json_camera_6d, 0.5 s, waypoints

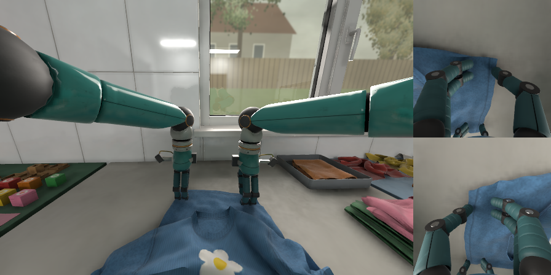R 118 180 430, -2 97 26, 3 26 -97, 30, tips 0 -24 145, 12 23 146, -12 23 146. L -74 175 453, -1 97 26, 4 -25 97, 30, tips 0 24 145, 12 -23 147, -12 -23 147. Base. Head 0 15. Camera 1084, 0 -97 -26
{"right": {"position": [0.118, 0.180, 0.430], "rotation": [0.999, 0.008, 0.035, 0.031, 0.256, -0.966], "gripper": 0.030, "thumb": [0.000, -0.024, 0.145], "index": [0.012, 0.023, 0.146], "middle": [-0.012, 0.023, 0.146]}, "left": {"position": [-0.074, 0.175, 0.453], "rotation": [-0.999, -0.017, 0.041, 0.044, -0.255, 0.966], "gripper": 0.030, "thumb": [0.000, 0.024, 0.145], "index": [0.012, -0.023, 0.147], "middle": [-0.012, -0.023, 0.147]}, "base": [0.000, 0.000, 0.000], "head": [0.000, 0.262]}

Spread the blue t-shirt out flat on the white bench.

{"right": {"position": [0.117, 0.185, 0.429], "rotation": [0.999, 0.008, 0.034, 0.031, 0.257, -0.966], "gripper": 0.000, "thumb": [0.000, 0.003, 0.134], "index": [0.012, 0.002, 0.139], "middle": [-0.012, 0.002, 0.139]}, "left": {"position": [-0.074, 0.178, 0.452], "rotation": [-0.999, -0.017, 0.041, 0.044, -0.254, 0.966], "gripper": 0.000, "thumb": [0.000, -0.001, 0.135], "index": [0.012, -0.001, 0.140], "middle": [-0.012, -0.002, 0.139]}, "base": [0.000, 0.000, 0.000], "head": [0.002, 0.262]}
